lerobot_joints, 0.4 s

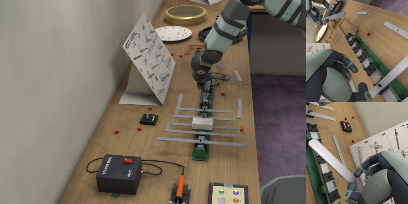R joints 135 -11 24 107 -3 7 -21, 483 40 963, 0 -1 -100, 73 69 -1, 6, tips 15 26 90, 16 50 92, 5 38 53, -8 35 47. L joints 131 29 -14 106 -32 -26 -91, 442 268 920, 0 0 -100, -28 96 0, 14, tips 14 -21 90, 14 -58 92, 5 -37 62, -9 -34 55. Torso joints 767. Base. Camera 58 1465 1638, 39 -77 -51, -90 -42 -5
{"right_j1.pos": 135.3, "right_j2.pos": -11.0, "right_j3.pos": 24.4, "right_j4.pos": 107.4, "right_j5.pos": -2.8, "right_j6.pos": 6.9, "right_j7.pos": -21.0, "right_grip.pos": 7, "right_thumb_x.pos": 14.8, "right_thumb_y.pos": 25.8, "right_thumb_z.pos": 90.3, "right_index_x.pos": 15.7, "right_index_y.pos": 50.0, "right_index_z.pos": 91.5, "right_middle_x.pos": 5.5, "right_middle_y.pos": 37.9, "right_middle_z.pos": 53.4, "right_ring_x.pos": -8.4, "right_ring_y.pos": 35.5, "right_ring_z.pos": 47.4, "left_j1.pos": 131.3, "left_j2.pos": 28.7, "left_j3.pos": -13.7, "left_j4.pos": 105.5, "left_j5.pos": -31.9, "left_j6.pos": -26.1, "left_j7.pos": -91.0, "left_grip.pos": 17, "left_thumb_x.pos": 13.9, "left_thumb_y.pos": -21.2, "left_thumb_z.pos": 90.4, "left_index_x.pos": 14.1, "left_index_y.pos": -58.1, "left_index_z.pos": 91.9, "left_middle_x.pos": 5.2, "left_middle_y.pos": -36.8, "left_middle_z.pos": 62.0, "left_ring_x.pos": -8.5, "left_ring_y.pos": -34.1, "left_ring_z.pos": 55.1, "t1.pos": 766.6, "forward.pos": 0.0, "left.pos": 0.0, "turn_left.pos": 0.0}

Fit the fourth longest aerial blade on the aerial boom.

{"right_j1.pos": 130.3, "right_j2.pos": -12.0, "right_j3.pos": 27.4, "right_j4.pos": 103.7, "right_j5.pos": 0.1, "right_j6.pos": 7.9, "right_j7.pos": -23.0, "right_grip.pos": 0, "right_thumb_x.pos": 15.4, "right_thumb_y.pos": 30.8, "right_thumb_z.pos": 88.1, "right_index_x.pos": 16.3, "right_index_y.pos": 45.3, "right_index_z.pos": 89.3, "right_middle_x.pos": 5.5, "right_middle_y.pos": 37.9, "right_middle_z.pos": 53.3, "right_ring_x.pos": -8.3, "right_ring_y.pos": 35.5, "right_ring_z.pos": 47.4, "left_j1.pos": 131.5, "left_j2.pos": 28.6, "left_j3.pos": -13.8, "left_j4.pos": 105.7, "left_j5.pos": -31.9, "left_j6.pos": -26.1, "left_j7.pos": -91.1, "left_grip.pos": 17, "left_thumb_x.pos": 14.0, "left_thumb_y.pos": -21.2, "left_thumb_z.pos": 91.1, "left_index_x.pos": 14.0, "left_index_y.pos": -58.1, "left_index_z.pos": 91.9, "left_middle_x.pos": 5.2, "left_middle_y.pos": -36.8, "left_middle_z.pos": 62.2, "left_ring_x.pos": -8.5, "left_ring_y.pos": -33.8, "left_ring_z.pos": 54.9, "t1.pos": 766.1, "forward.pos": 0.1, "left.pos": 0.0, "turn_left.pos": 0.0}
